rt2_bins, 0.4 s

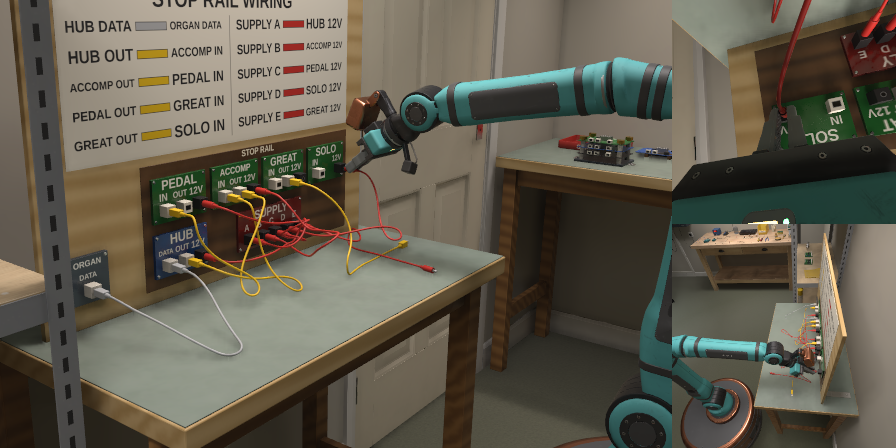R 639 -333 1039, 65 -43 -63, 55 83 0, 11. Base. Camera 577 1347 1374, 6 -96 -27, -100 -6 1

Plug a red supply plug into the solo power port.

0 133 125 128 127 126 128 255 128 128 128
